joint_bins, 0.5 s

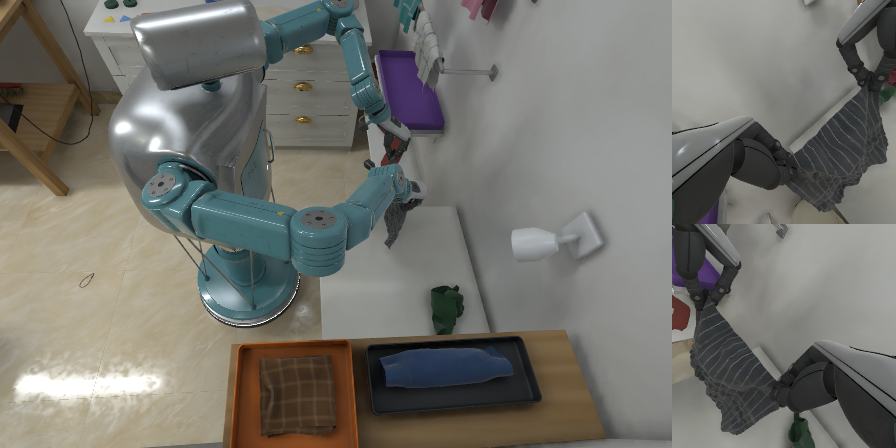R joints 112 17 -117 93 68 -40 65, 555 7 272, 0 7 -100, 88 48 4, 0, tips 18 42 124, 19 52 126, 5 40 122. L joints 104 55 -110 123 43 -59 92, 511 189 264, 8 -18 -98, -100 -6 -7, 0, tips 15 -38 125, 22 -48 125, 4 -45 125. Torso joints 301. Base. Camera 389 -573 1079, -2 51 -86, 98 16 8

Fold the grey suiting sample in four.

117 129 136 140 81 96 209 0 128 128 128 128 128 128 128 128 128 128 117 132 128 125 93 153 0 128 128 128 128 128 128 128 128 128 128 128 128 128
